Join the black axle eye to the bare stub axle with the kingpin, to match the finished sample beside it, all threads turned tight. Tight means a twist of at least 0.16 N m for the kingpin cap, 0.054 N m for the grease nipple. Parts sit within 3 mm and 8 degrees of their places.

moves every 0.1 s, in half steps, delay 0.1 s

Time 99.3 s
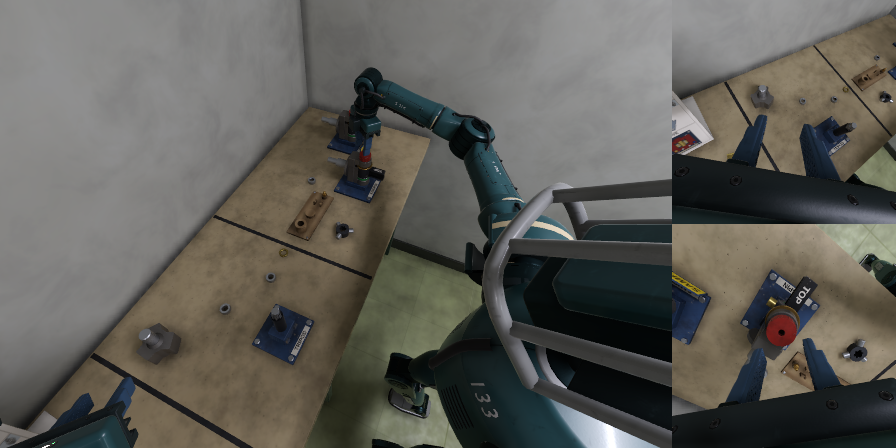C553 R518659442501600500556500417041e582618405 L425614267472570565592500539040e485608180

R450512479500408500497
R452514480502408501500
R454514480502408501496
R456516481500408500500
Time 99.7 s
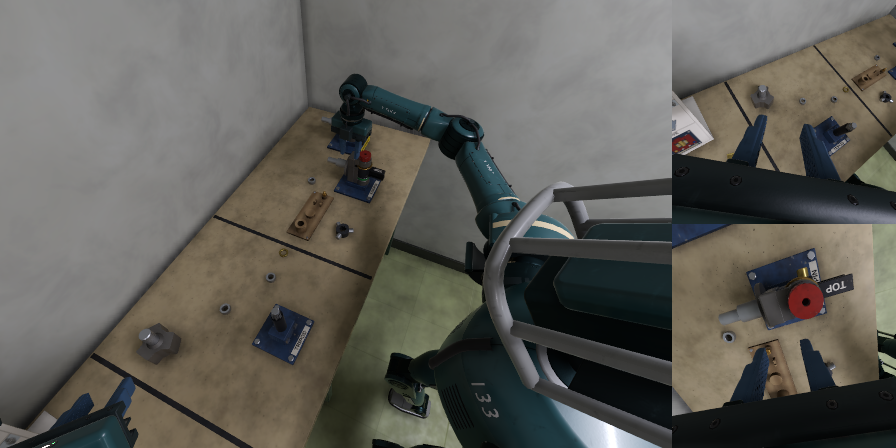C553 R508662438500600500595500470034e575618404 L425614267472570565592500539040e485608180

R455520483500410500497
R457526483500408500500
R461532483500408500500
R465536484500408500500
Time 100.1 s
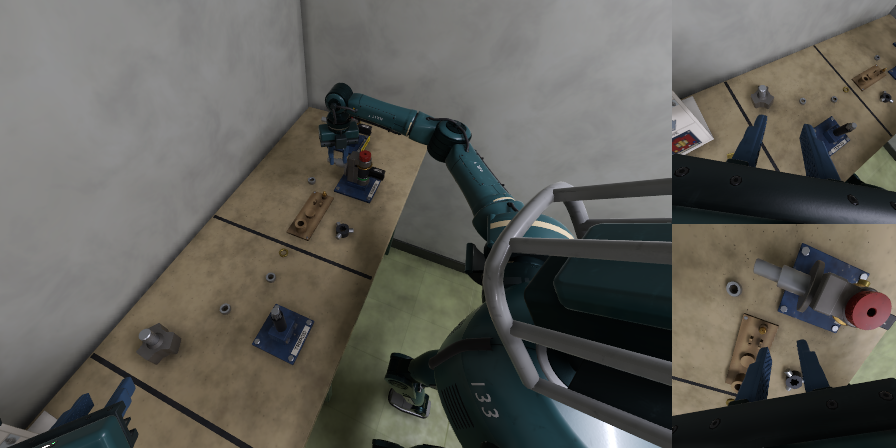C553 R499667434500600500593500536031e567620403 L425614267472570565592500539040e485608180

R470540488502408501500
R473544491502408501500
R478548490500408500500
R482548492500408500500
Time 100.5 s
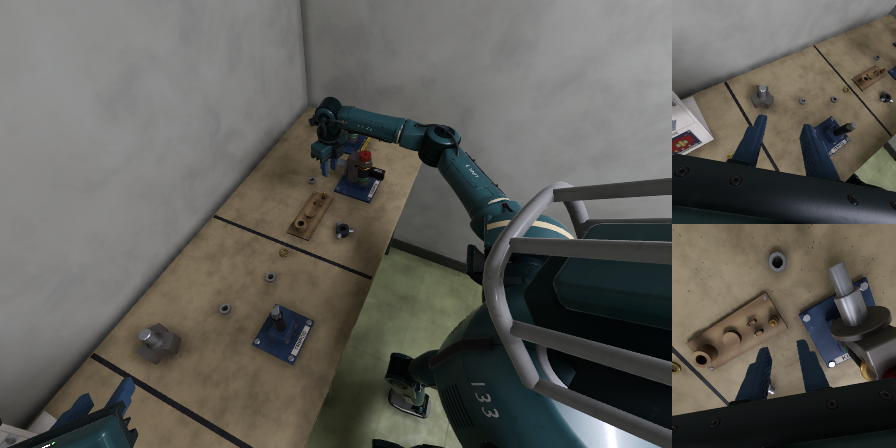C553 R494674431500600500558500581031e564622402 L425614267472570565592500539040e485608180

R484546492500412500500
R489540496500428500500
R491530497500446500500
R494516498502470501500
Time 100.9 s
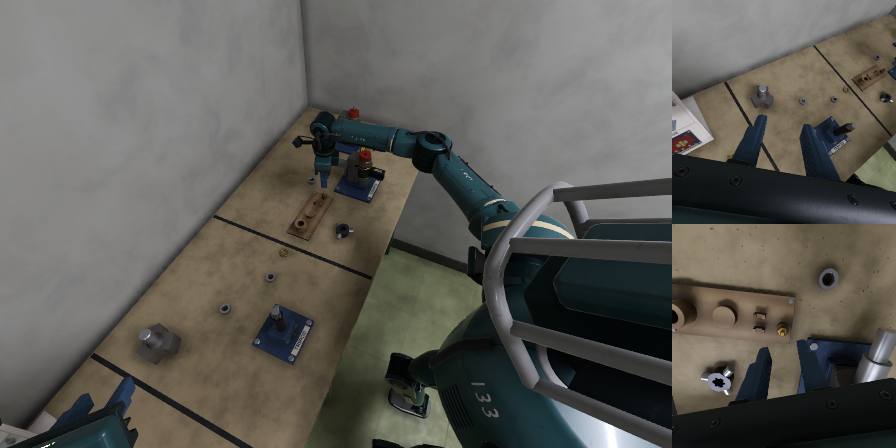C553 R490684430500600500501500600031e560626401 L425614267472570565592500539040e485608180

R498504499
R502500501500498500500
hold
hold
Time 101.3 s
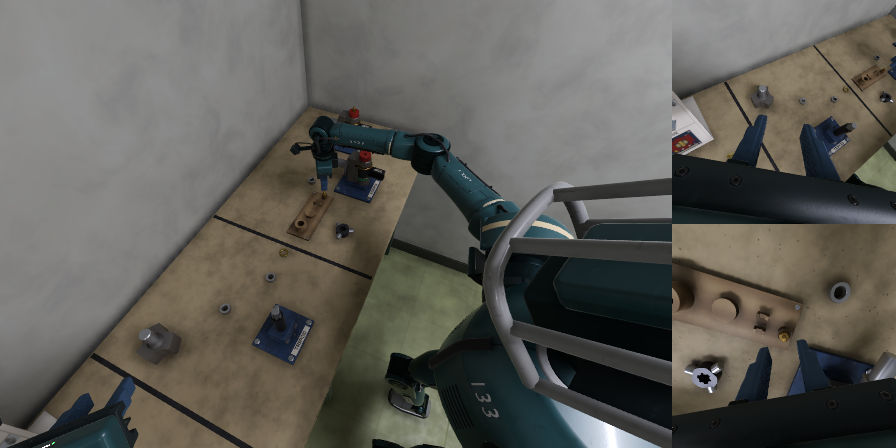C553 R490686430500600500487500599031e560626400 L425614267472570565592500539040e485608180

R501520498500502500500
R503542499
R503552499e501512498
R502546501501500503500
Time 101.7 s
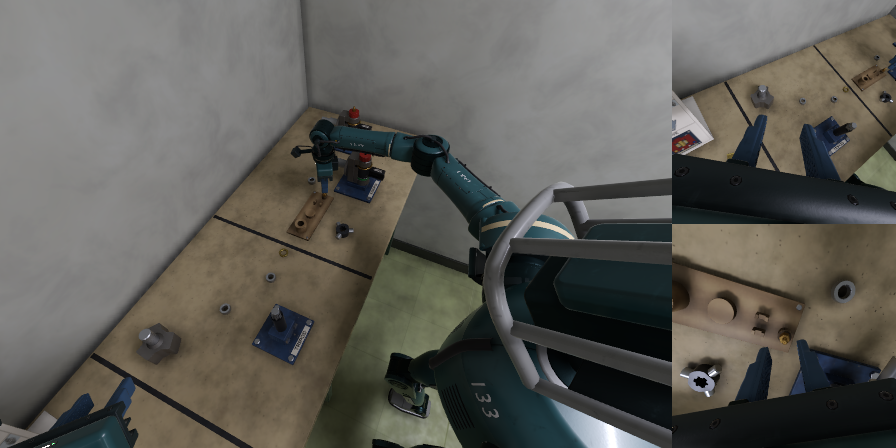C553 R490690429500600500488500599031e560628400 L425614267472570565592500539040e485608180

R500534500
R500522500
R500512500
R500504500
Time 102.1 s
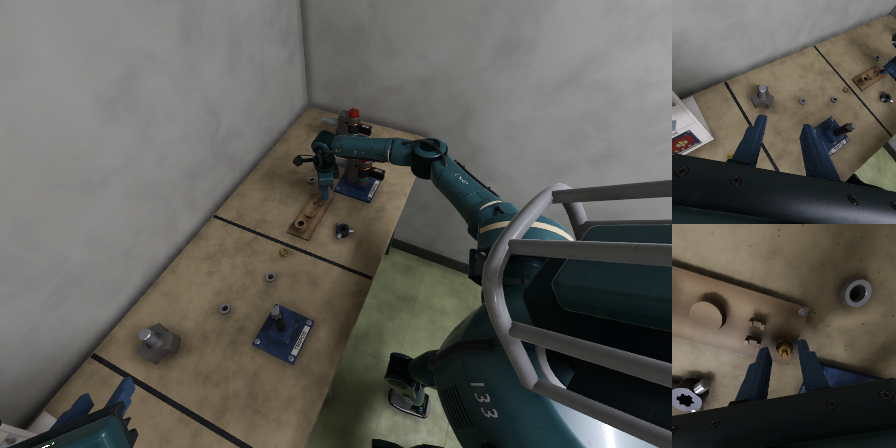C553 R490698429499600500488499599031e560630400 L425614267472570565592500539040e485608180

hold
R500500500500500500469
hold
hold
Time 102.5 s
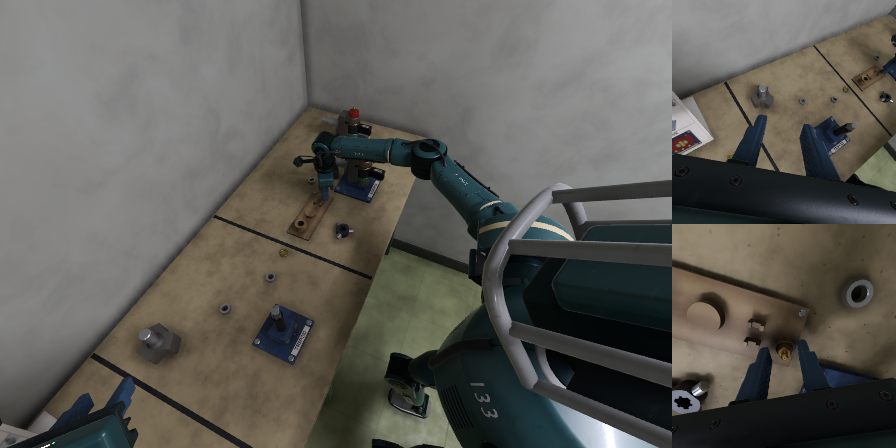C553 R490699429499600500488499599026e560630400 L425614267472570565592500539040e485608180

hold
R500500500
hold
hold
hold
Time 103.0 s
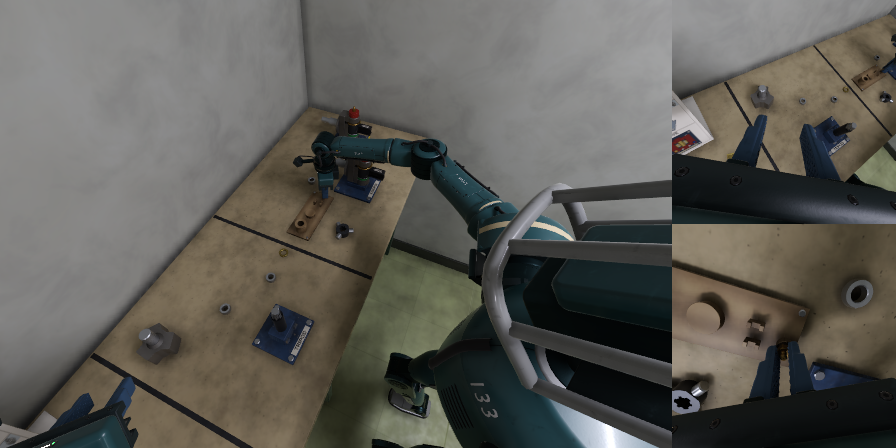C553 R490699429499600500488499599011e559630400 L425614267472570565592500539040e485608180

R500478500500492500500
R500456500500480500500
R502438501500454500500
R506432502501430498500
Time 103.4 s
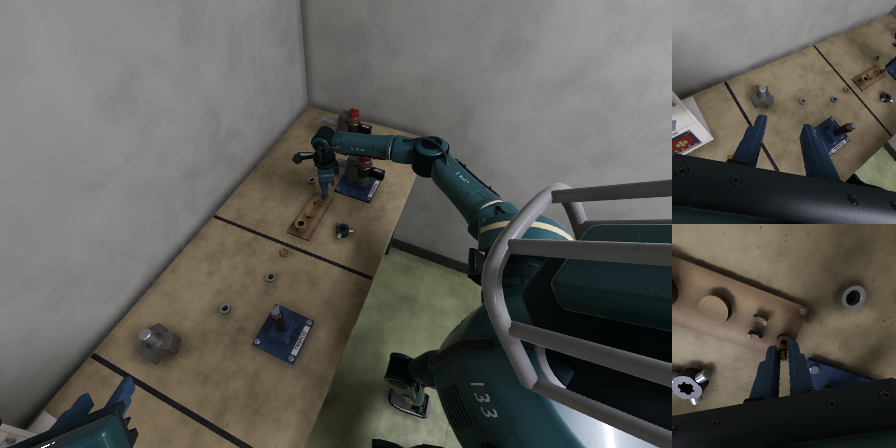C553 R490693429499600500478499598011e560629401 L425614267472570565592500539040e485608180

R509428503501418498500
R515428507499416497500
R522430510498414499500
R529434514500414500500
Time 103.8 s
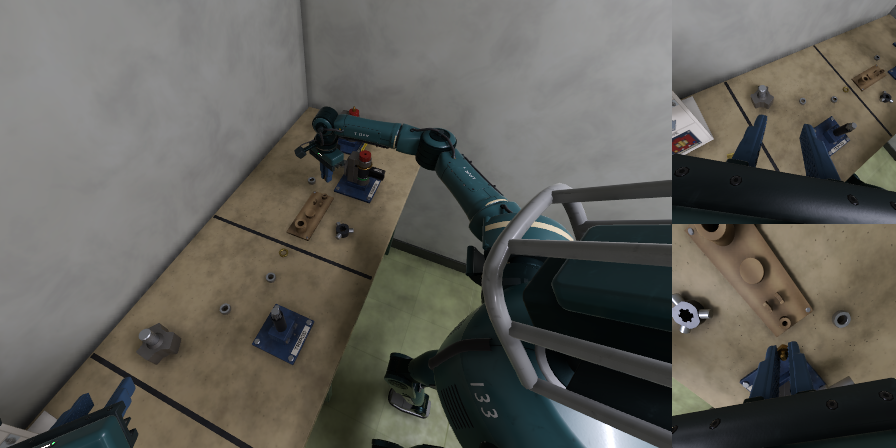C553 R493676431500600499422500562011e564622402 L425614267472570565592500539040e485608180

R536442518500414500500
R543448523501414498500
R551456525501414498500
R556464527500414500500
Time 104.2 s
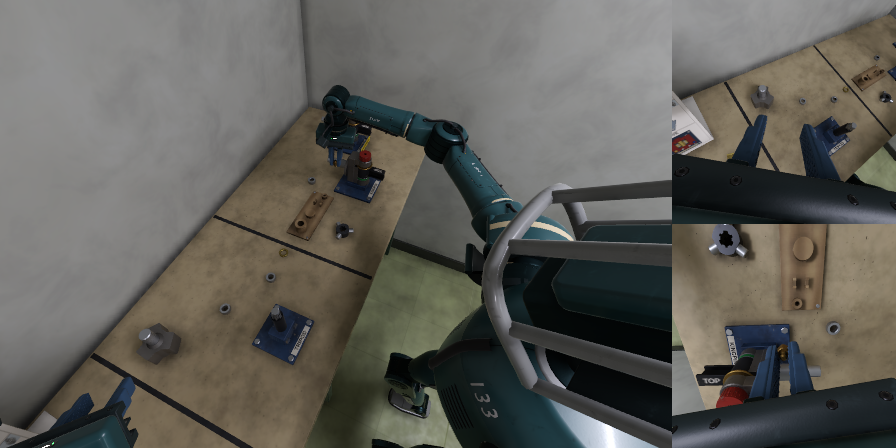C553 R502664436500600500400500505011e570619403 L425614267472570565592500539040e485608180

R561474531500414500500
R559480531501418498500
R551488525501434498500
R536494518500452500500
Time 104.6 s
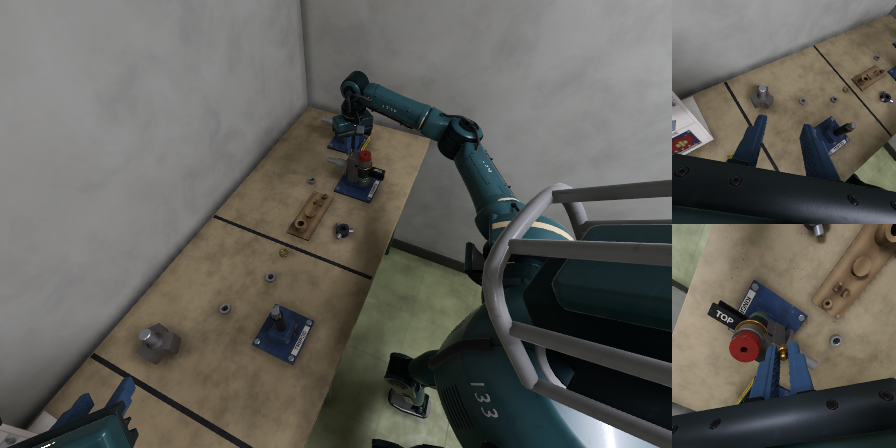C553 R513660441500600500411500455011e577618405 L425614267472570565592500539040e485608180

R518498508500474500500
hold
R500500500
hold
hold
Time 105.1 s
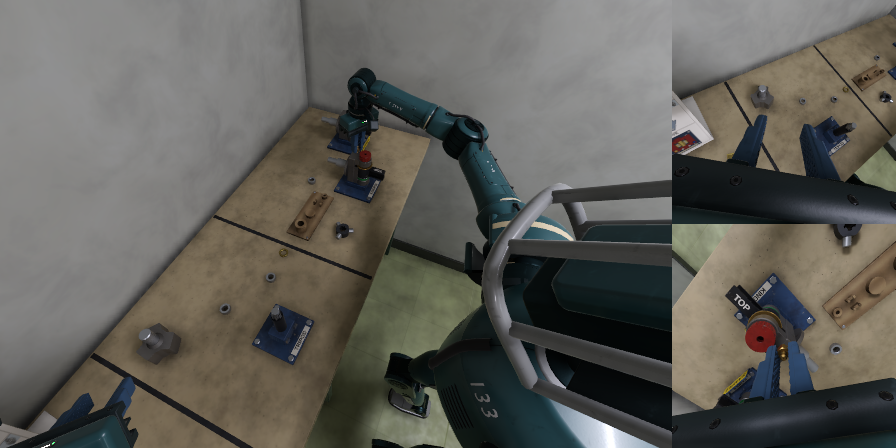C553 R516659443500600499419500441011e580618405 L425614267472570565592500539040e485608180

hold
R514502503500498500500
R530504506
R535506508500498500500
R532508506500498500500
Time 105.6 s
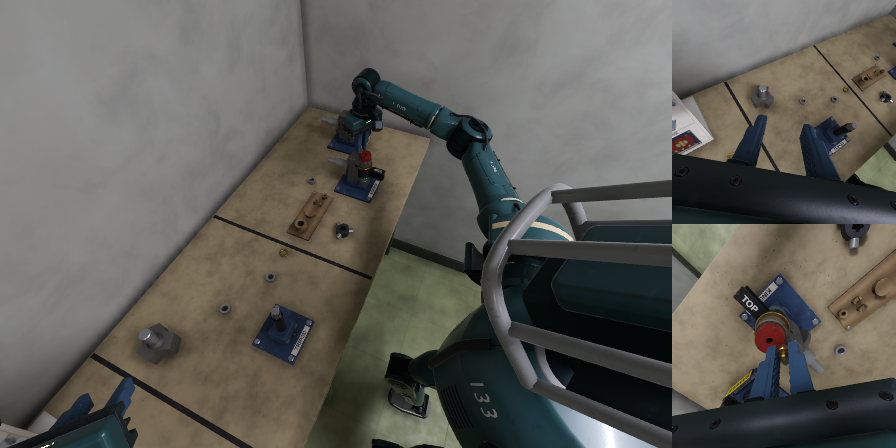C553 R520660444500600500420500440011e583619405 L425614267472570565592500539040e485608180

R518512504
R508514503
R502514501
R500512500
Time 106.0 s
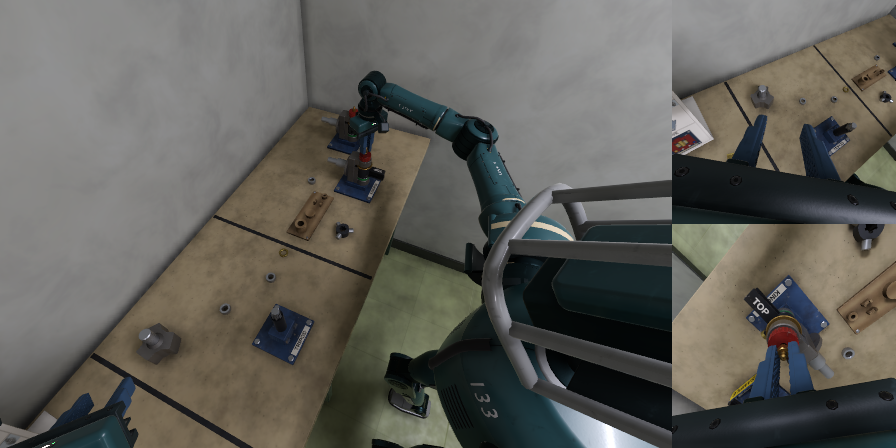C553 R523663445501600500420500440011e587620405 L425614267472570565592500539040e485608180

R500508500
hold
hold
R500502500500544500500e501492498
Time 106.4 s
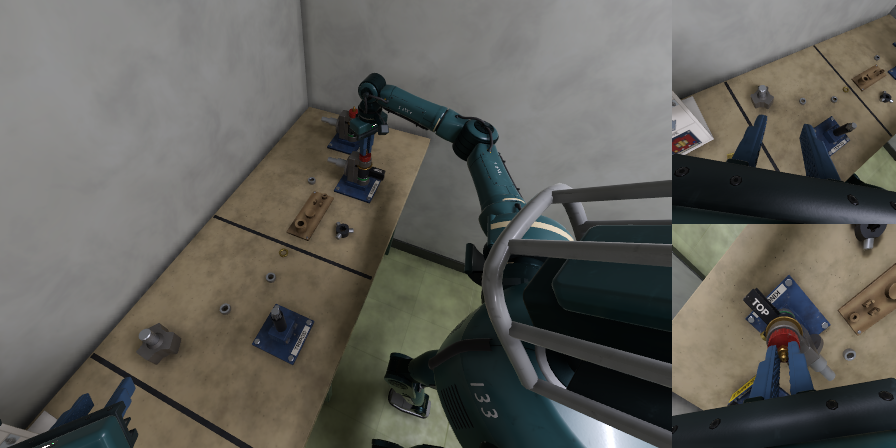C553 R523664445501600499420500440011e587620405 L425614267472570565592500539040e485608180

R498502499500588500500
R498502499500610500500
R498502499500612500500
R498502499500610500500
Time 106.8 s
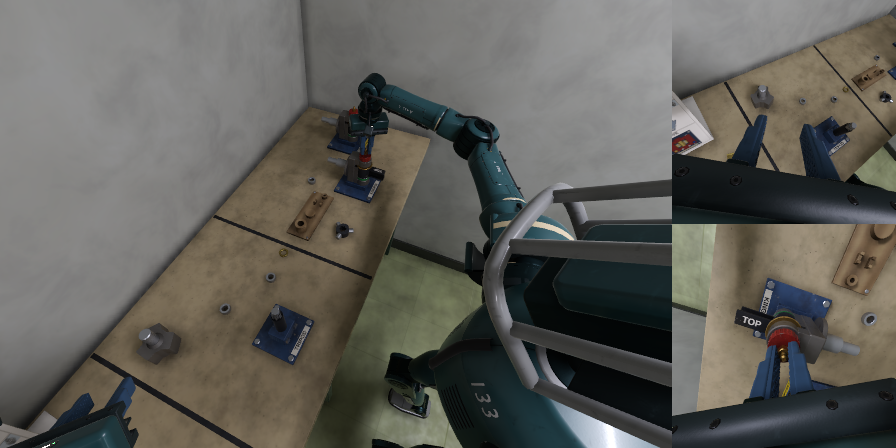C553 R524664445501600500400501496011e587619405 L425614267472570565592500539040e485608180

R498502499500610500500
R498502499500612500500
R498502499500612500500
R498502499500610500500
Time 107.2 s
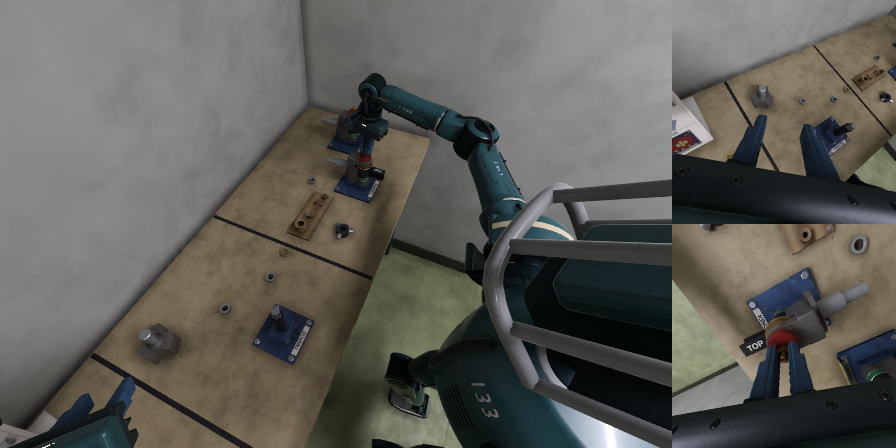C553 R524664445500600500436501576011e587620405 L425614267472570565592500539040e485608180

R498502499500610500500
R498500499500610500500
R498500499500610500500e498496499
R498500499500612500500
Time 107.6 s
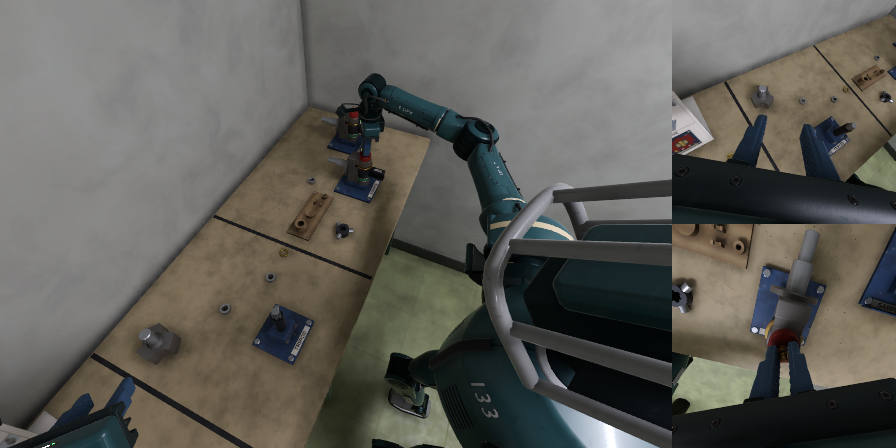C553 R524664445501600500499500600011e587620405 L425614267472570565592500539040e485608180

R497500501500612500500
R497500501500612500500
R497500501500610500500
R497500501500610500500
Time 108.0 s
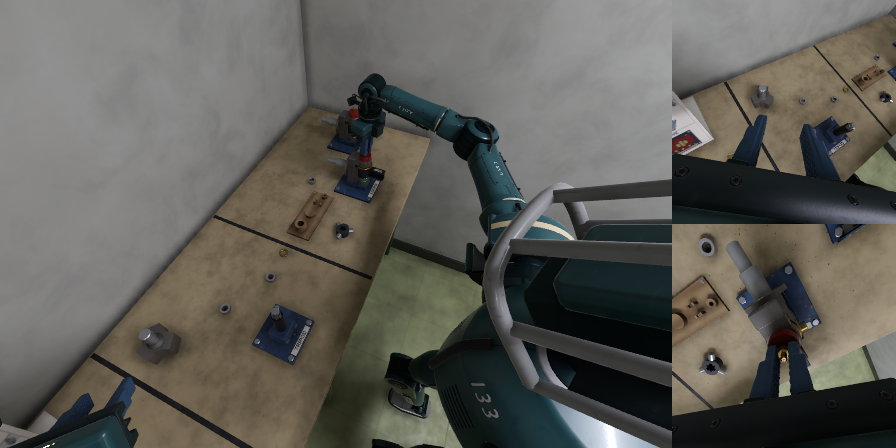C553 R524664445501600500579499562011e587620405 L425614267472570565592500539040e485608180

R497500501500610500500
R497500501500612500500e499494497
R497500501500612500500
R499500502500612500500
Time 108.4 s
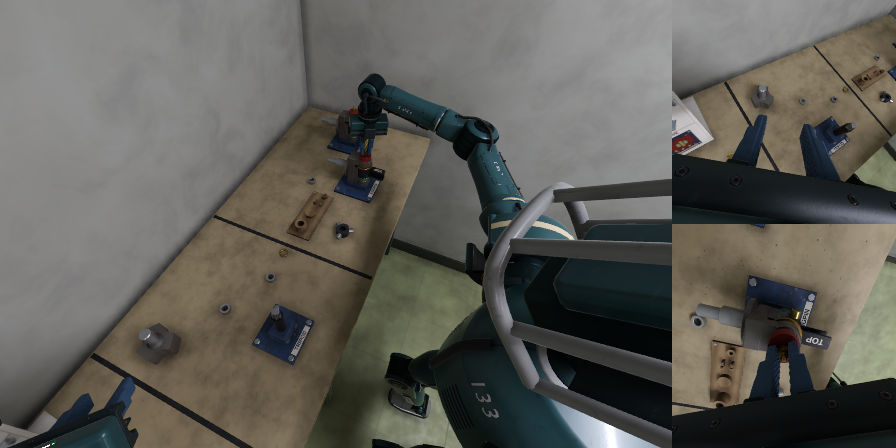C553 R524664445501600500600499496011e587620405 L425614267472570565592500539040e485608180

R499500502500610500500
R499500502500612500500
R499500502500612500500
R499500502500610500500
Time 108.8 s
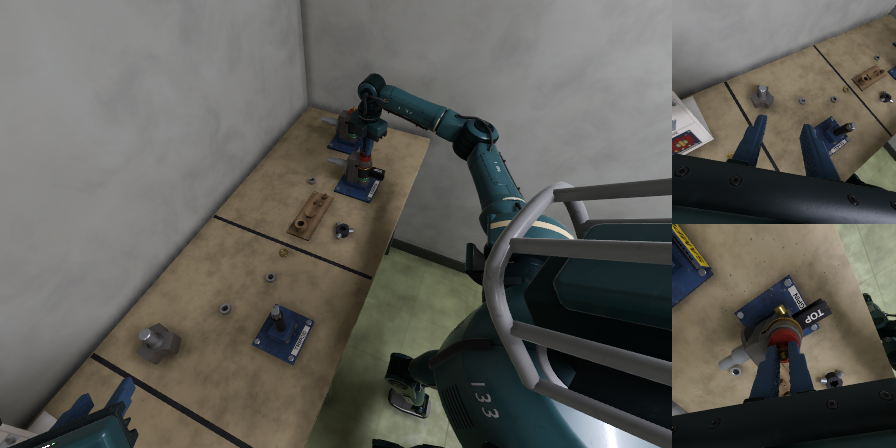C553 R523664445501600499558499419011e587620405 L425614267472570565592500539040e485608180

R499500502500602500500
R500500500500566500500
R500500500500526500500
hold
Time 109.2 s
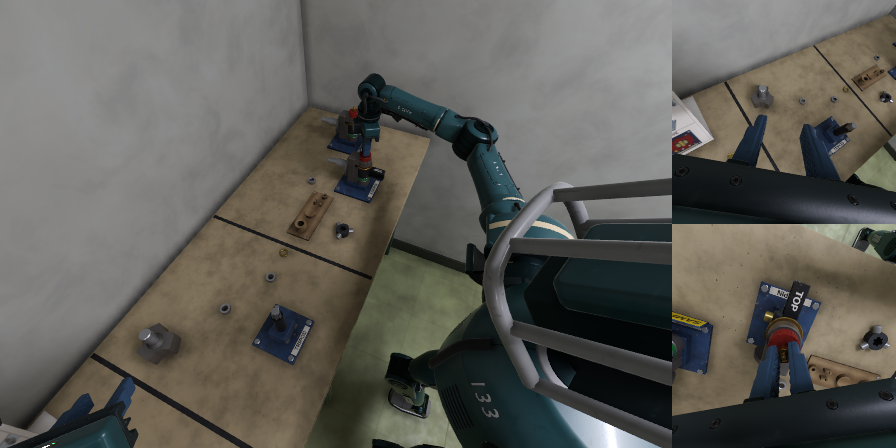C553 R523664445501600499513499401011e587620405 L425614267472570565592500539040e485608180

hold
R500500500500500500510
hold
hold
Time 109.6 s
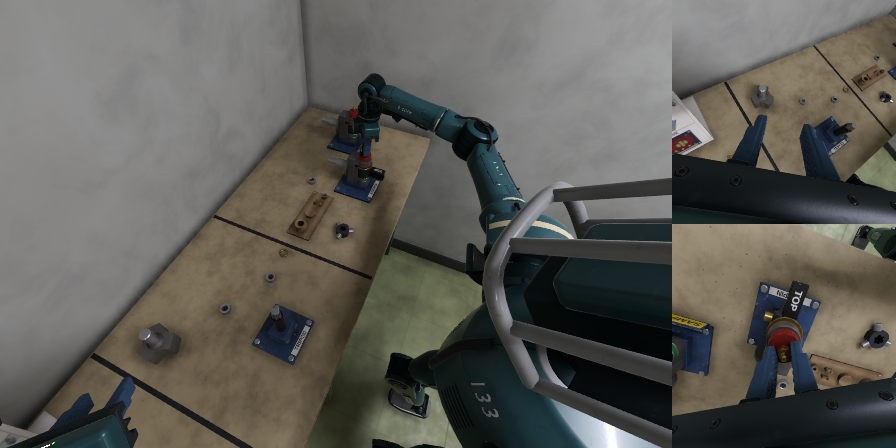C553 R523664445501600499513499401021e587620405 L425614267472570565592500539040e485608180

hold
R500500500500492500500
R500500500500454500500
R500500500500412500500
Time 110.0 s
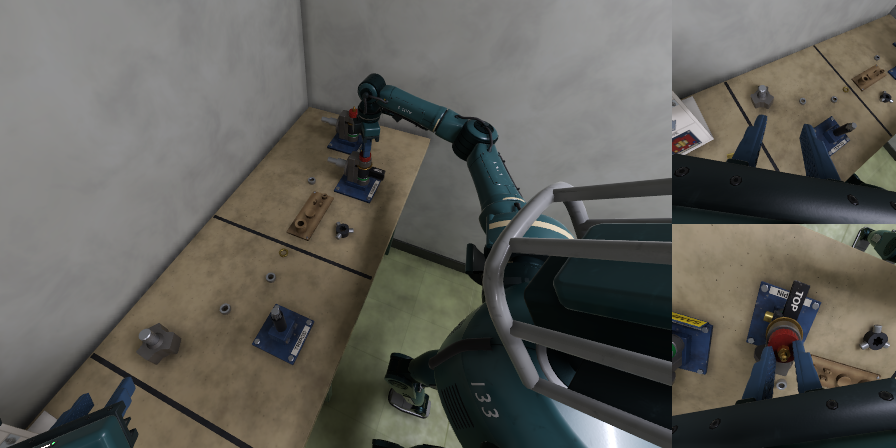C553 R523664445501600499526499403021e587620405 L425614267472570565592500539040e485608180

R500500500500390500500
R500500500500386500500e502492501 Le499500502
R500500500500384500500
R500498500500384500500
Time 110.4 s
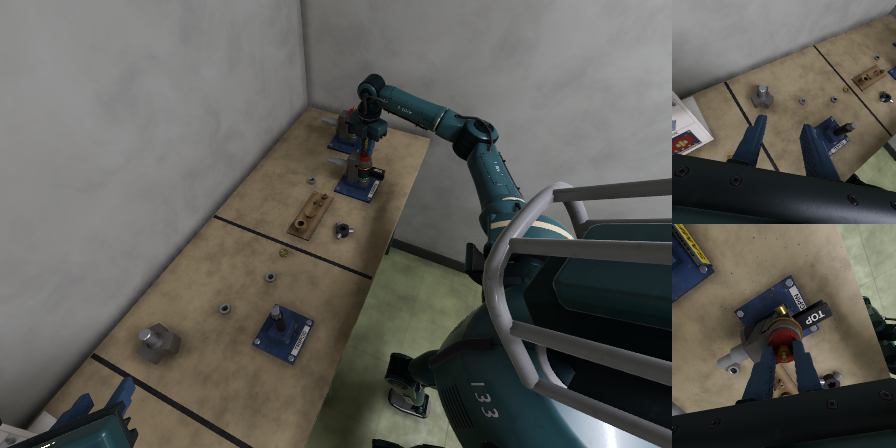C553 R523664445501600500582499443021e587620405 L425614267472570565592500539040e485608180

R500500500500384500500
R500500500500384500500
R500500500500384500500
R500500500500384500500
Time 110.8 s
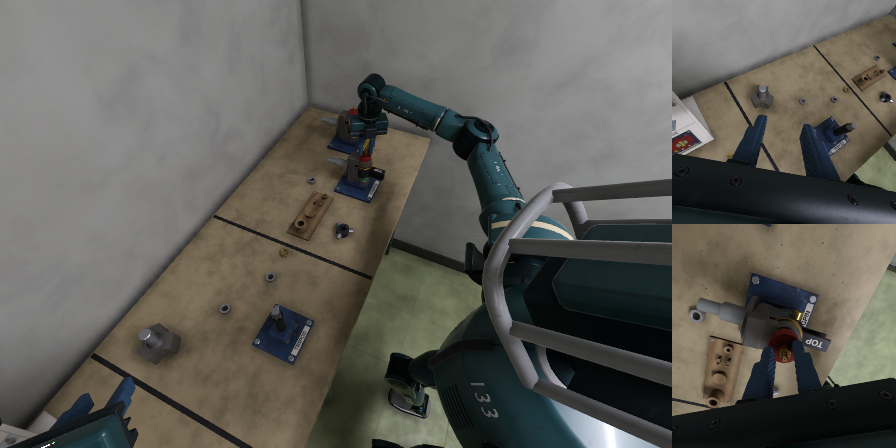C553 R523664445501600500594499533021e587620405 L425614267472570565592500539040e485608180

R500500500500384500500
R500500500500384500500
R500500500500384500500
R500500500500386500500
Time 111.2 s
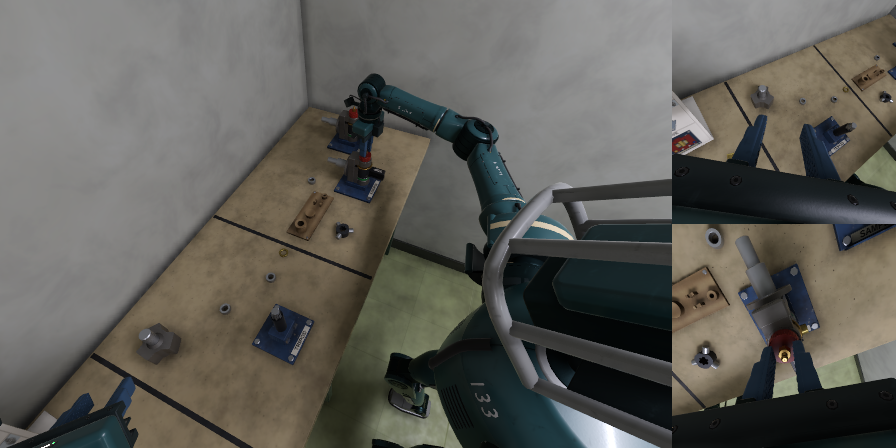C553 R523664445501600500547499588021e587620405 L425614267472570565592500539040e485608180

R500500500498384499500e499494497
R500500500498384499500
R499500502499384502500
R499500502500384500500
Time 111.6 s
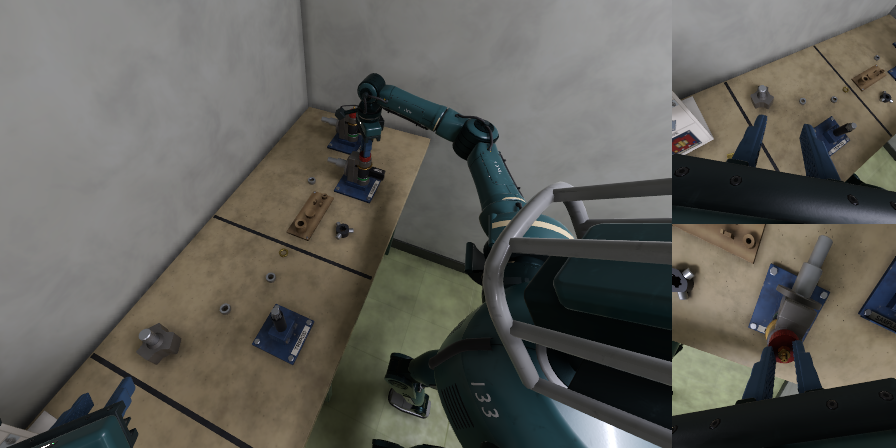C553 R523664445501600500456501590021e587619405 L425614267472570565592500539040e485608180

R500500500500386500500
R500500500500392500500
R500500500500432500500
R500500500500474500500
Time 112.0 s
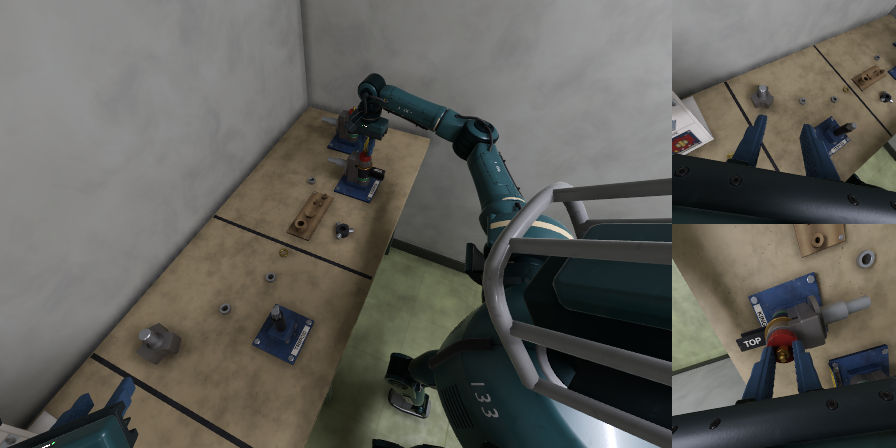C553 R523664445501600500409501540021e587620405 L425614267472570565592500539040e485608180

hold
R500500500500500500478
hold
hold
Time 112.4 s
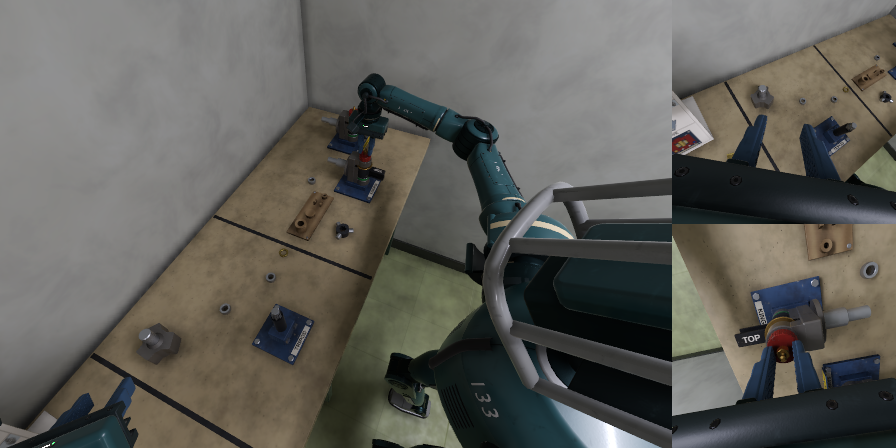C553 R523664445501600500408501538016e587620405 L425614267472570565592500539040e485608180

hold
R498500499500508500500
R498500499500546500500
R498500499500588500500
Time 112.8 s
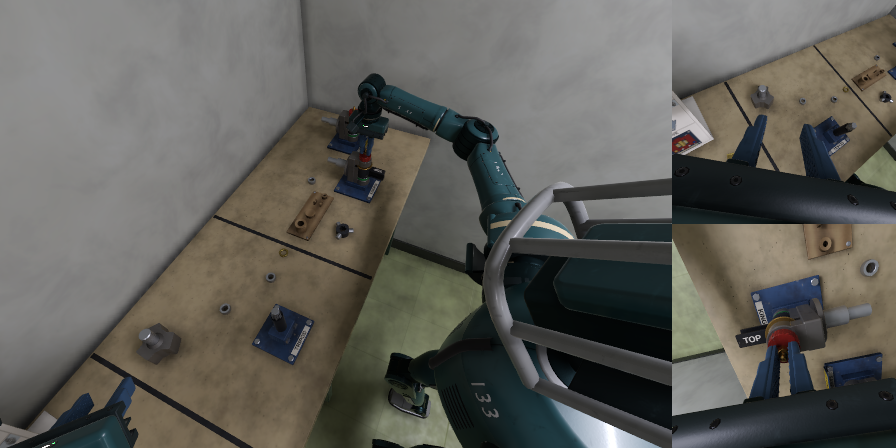C553 R524664445501600500414501550011e587620405 L425614267472570565592500539040e485608180

R498500499500610500500
R498500499500616500500
R498500499500616500500e502494501 Le499500502
R498500499502614501500
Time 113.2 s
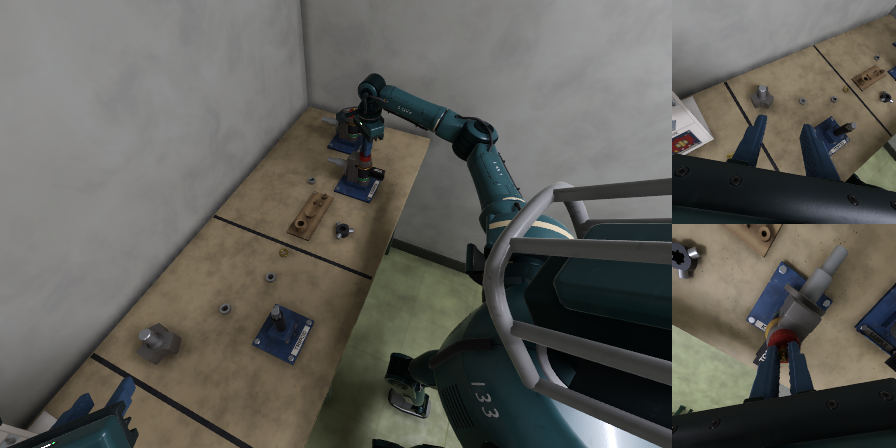C553 R524664445501600499468501595011e587620405 L425614267472570565592500539040e485608180

R498500499502614501500
R497500501500616500500
R497500501500616500500
R497500501502616501500
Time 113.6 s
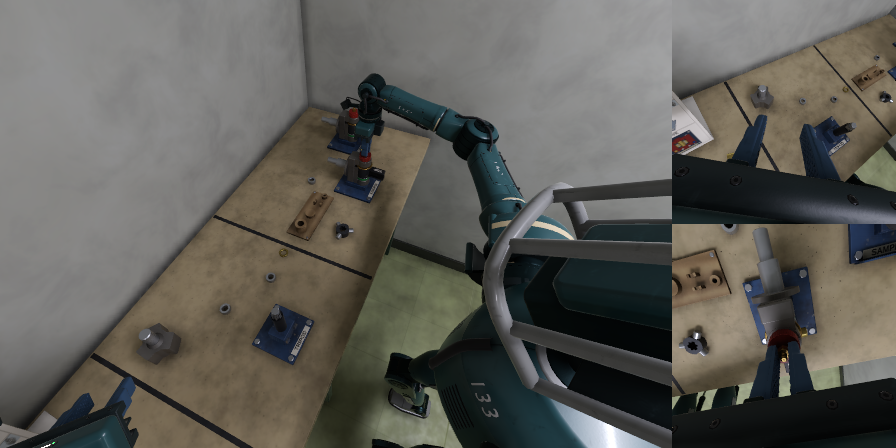C553 R524664445501600499549500587011e587619405 L425614267472570565592500539040e485608180

R497500501502616501500
R497500501500616500500
R497500501500614500500
R497500501502616501500e501494498
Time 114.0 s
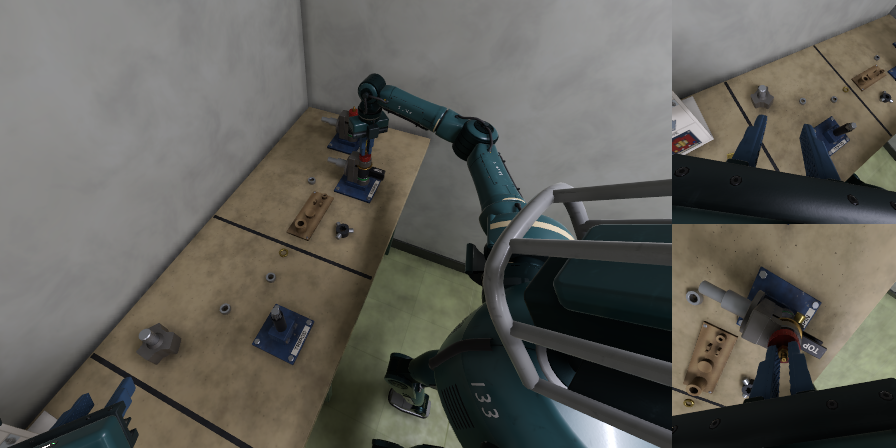C553 R524664445501600499599499512011e587620405 L425614267472570565592500539040e485608180

R499500502502616501500
R499500502500614500500
R497500501500614500500
R497500501500616500500
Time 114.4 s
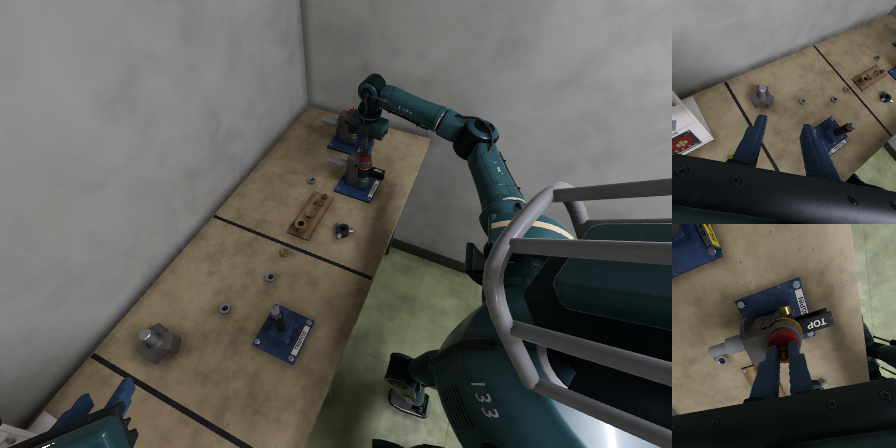C553 R524664445501600499582499443011e587619405 L425614267472570565592500539040e485608180

R498500499500616500500
R500500500500608500500
R500500500500568500500
R500500500500526500500
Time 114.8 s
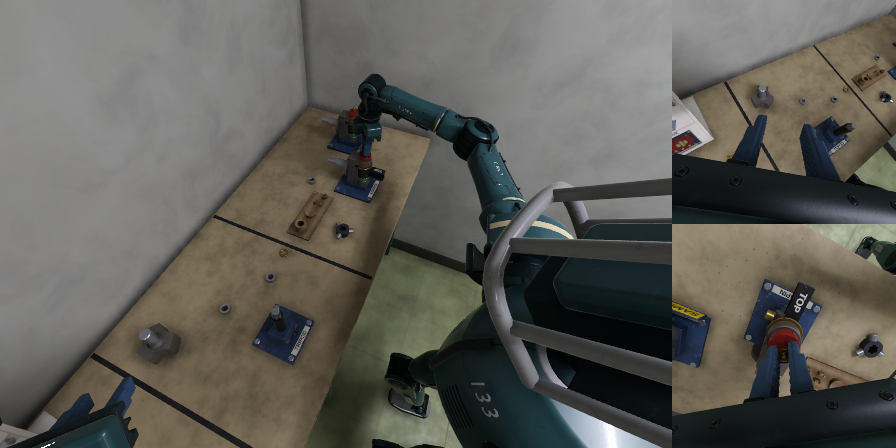C553 R523664445500600500515499401011e587620405 L425614267472570565592500539040e485608180

hold
hold
R498500499500500500510
hold
hold
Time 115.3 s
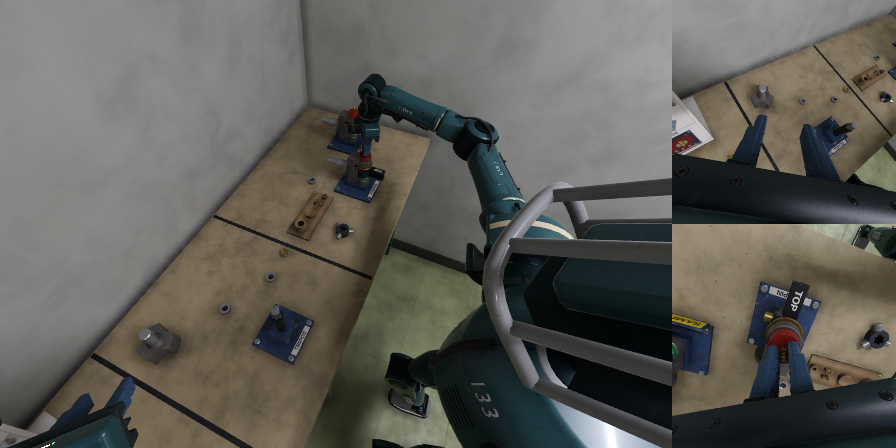C553 R523664445500600500513500401012e587620405 L425614267472570565592500539040e485608180

hold
R502500501500476500500
R502500501500430500500
R500500500500398500500
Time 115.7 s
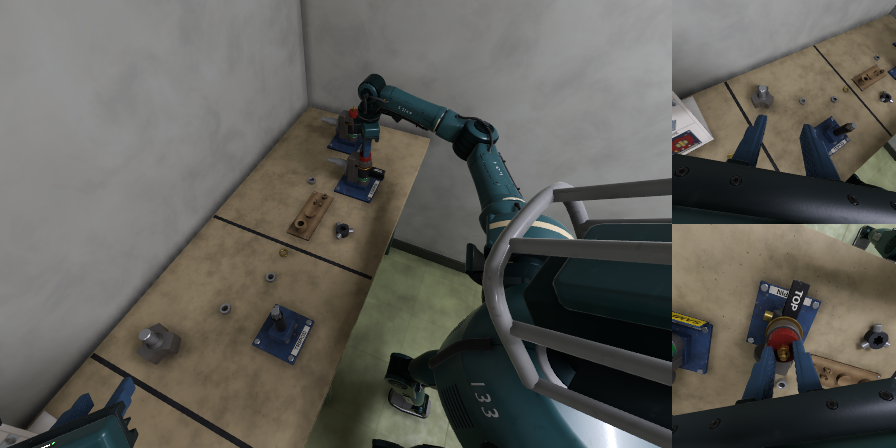C553 R523664445500600500525500403021e587620405 L425614267472570565592500539040e485608180

R500500500500386500500
R500500500500384500500e500494500 Le500502500
R500500500500384500500
R499500502500384500500
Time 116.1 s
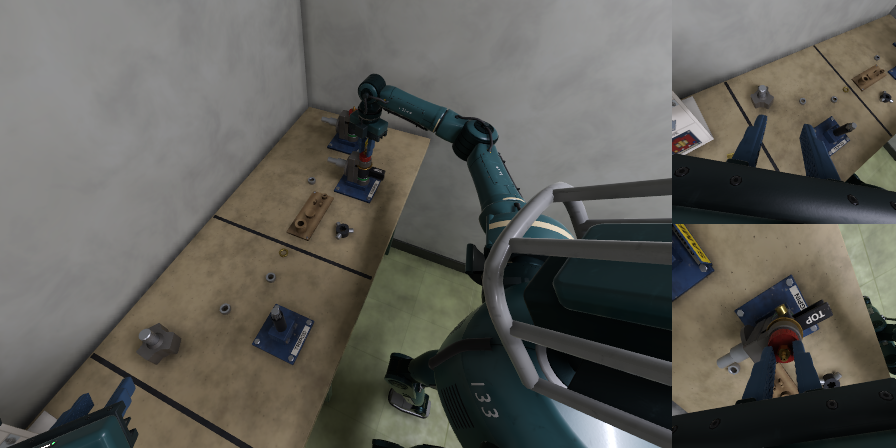C553 R523664445501600499583499444021e587620405 L425614267472570565592500539040e485608180

R500500500500384500500
R500500500500384500500
R502500501502386501500
R500500500500386500500
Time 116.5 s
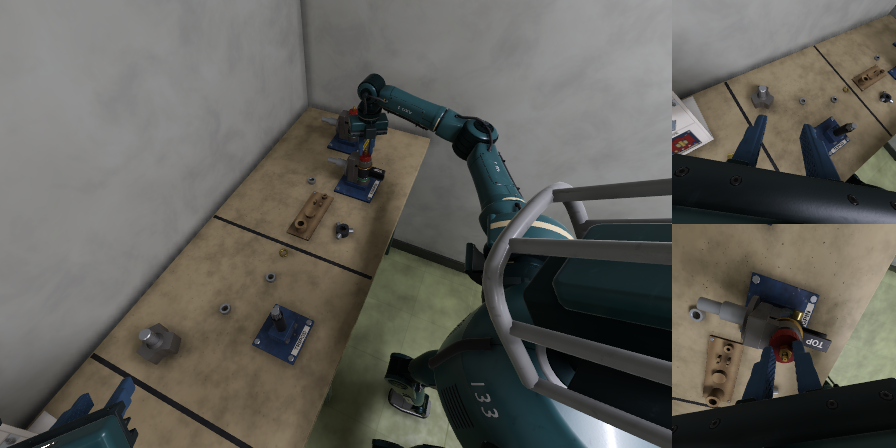C553 R523664445501600499594499534021e587620405 L425614267472570565592500539040e485608180

R500500500500384500500
R498500499500384500500
R500500500500384500500e501494498
R500500500500384500500
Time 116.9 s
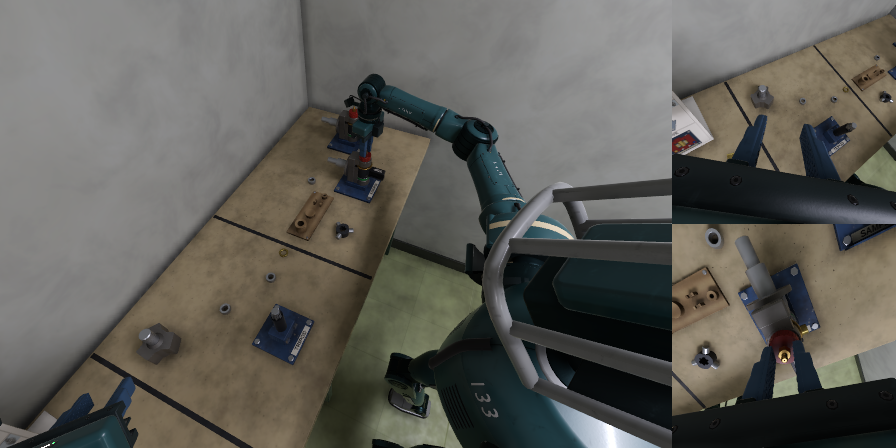C553 R523664445501600500547500588021e587620405 L425614267472570565592500539040e485608180

R500500500500384500500
R500500500500386500500
R500500500500384500500
R500500500500384500500
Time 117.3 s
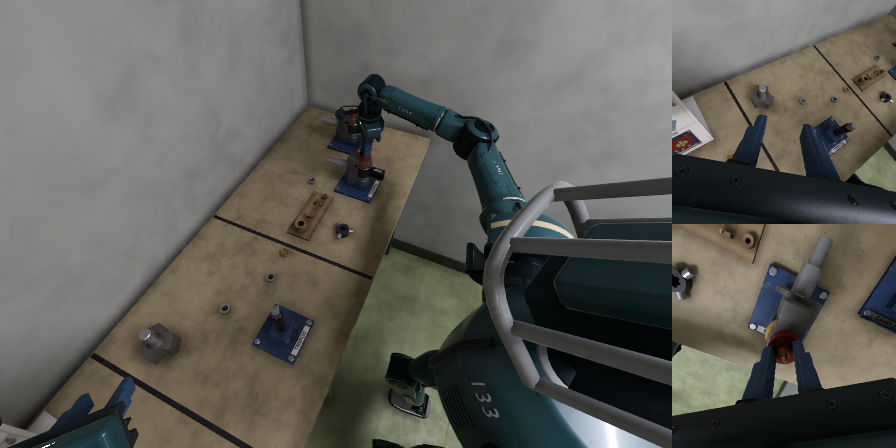C553 R523664445501600500466500594021e587619405 L425614267472570565592500539040e485608180

R500500500500384500500
R500500500498410499500
R500500500498454499500
hold
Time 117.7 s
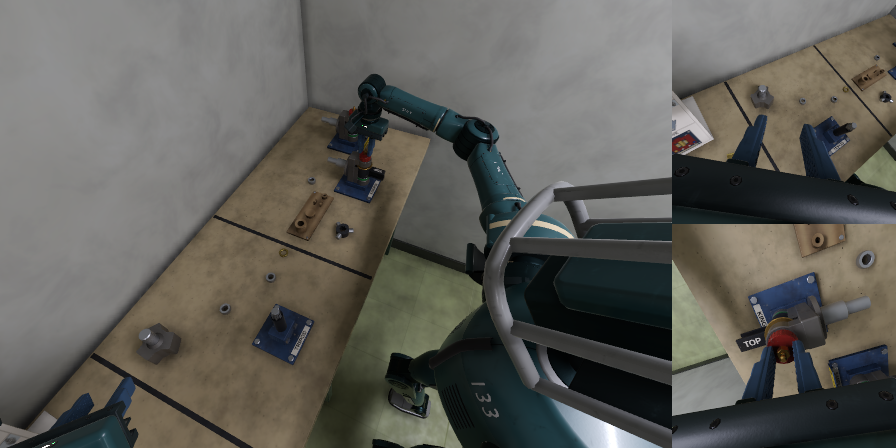C553 R523664445501600500408501540021e587620405 L425614267472570565592500539040e485608180

hold
R500500500500502500478
hold
hold
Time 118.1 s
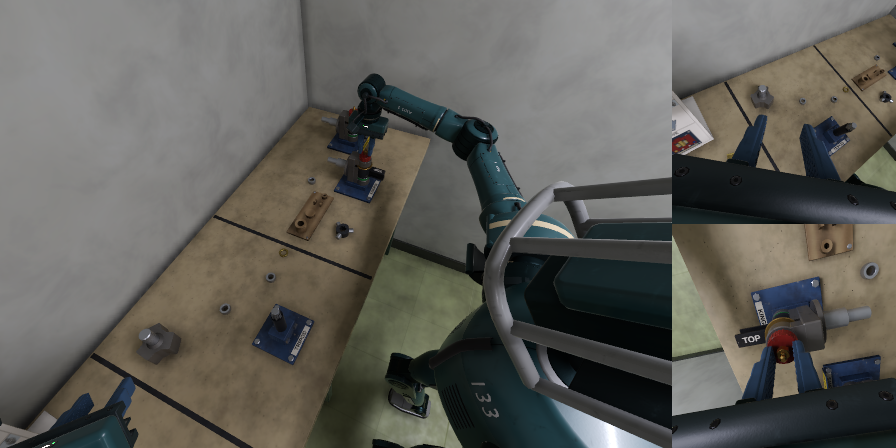C553 R523664445501600499408501539015e587620405 L425614267472570565592500539040e485608180

hold
hold
hold
R499500502502524501500
R499500502502568501500
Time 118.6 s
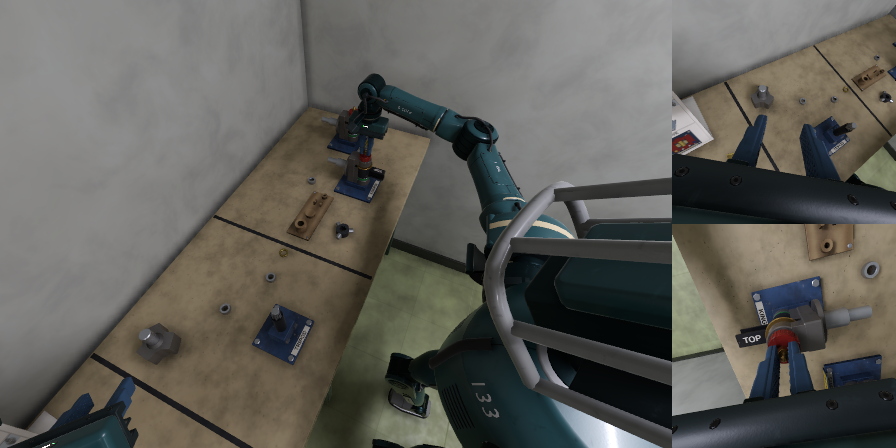C553 R523664445501600499408501539011e587620405 L425614267472570565592500539040e485608180

R499500502500602500500
R499500502500614500500e500494500 Le499500502
R499500502502616501500
R500500500502616501500
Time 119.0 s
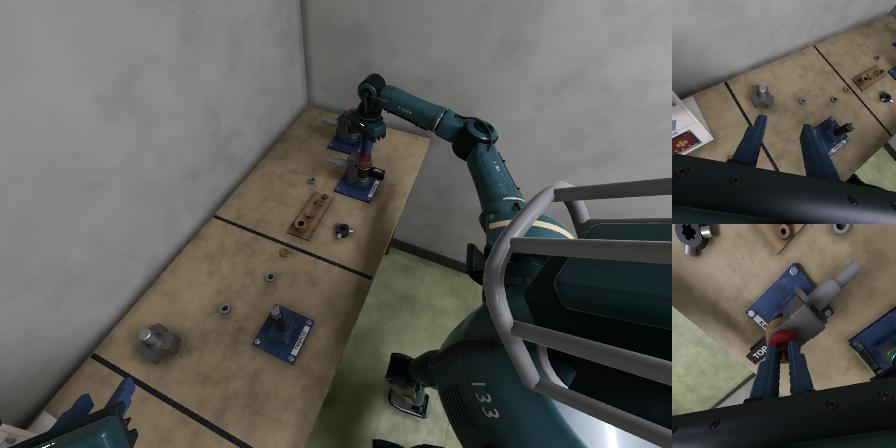C553 R523664445501600499457501590011e587619405 L425614267472570565592500539040e485608180

R500500500500616500500
R500500500500616500500
R500500500501616498500
R500500500501616498500
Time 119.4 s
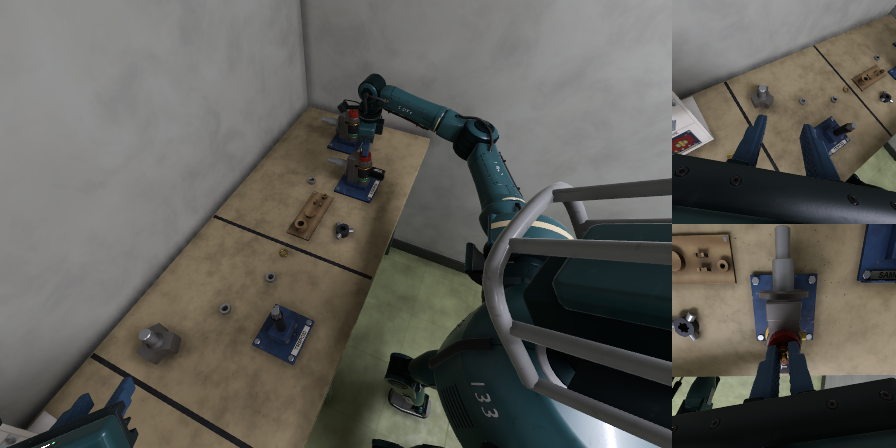C553 R523664445500600499529500596011e587620405 L425614267472570565592500539040e485608180

R500500500500614500500
R500500500500614500500
R500500500500616500500e498496499
R498500499500616500500
